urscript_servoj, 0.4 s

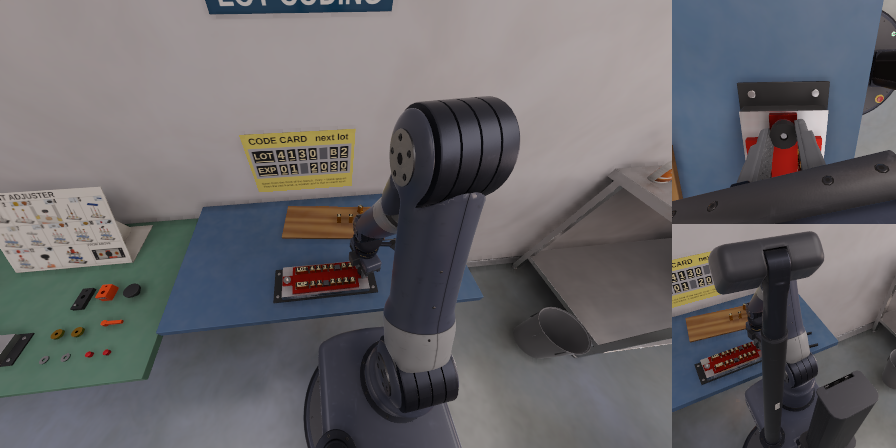R joints -5 28 120 -1 31 79, 354 23 56, 0 -1 -100, -96 -27 0, 27. Torso joints 542. Base. Head -6 50. Camera 17 145 713, 63 -7 -77, -11 -99 0
servoj([-0.0809, 0.4914, 2.1027, -0.0126, 0.5469, 1.3860])
rq_move(192)
set_torso([0.542])
set_base([0.000, 0.000, 0.0000])
set_head([-0.1088, 0.8795])

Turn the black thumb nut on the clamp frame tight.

servoj([-0.0789, 0.4954, 2.0973, -0.0033, 0.5531, 2.3002])
rq_move(255)
set_base([0.000, 0.000, -0.0002])
